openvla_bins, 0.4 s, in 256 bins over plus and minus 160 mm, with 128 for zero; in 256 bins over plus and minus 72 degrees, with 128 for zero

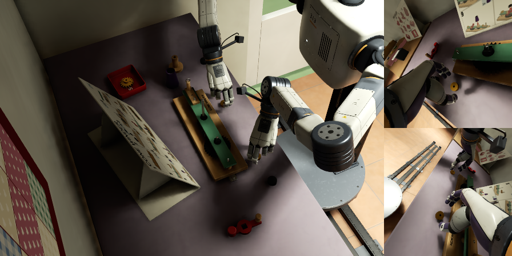R 114 -112 1582, 6 60 80, 29 75 -59, 54, tips 15 12 124, 24 81 125, 6 81 125, -10 40 66, -21 39 60. L 210 73 1444, 6 60 80, 38 -75 54, 54, tips 15 -12 124, 24 -81 125, 6 -81 125, -10 -40 66, -21 -39 60. Base. Camera 1252, -6 -60 -80

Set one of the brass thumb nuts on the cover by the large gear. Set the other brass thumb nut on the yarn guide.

128 129 130 128 127 127 142 128 128 128 128 128 128 128 128 128 128 128 128 128 128 128 128 128 128 128 128 128 144 128 128 128 128 128 128 128 128 128 128 128 128 128 128 128 128 128 128
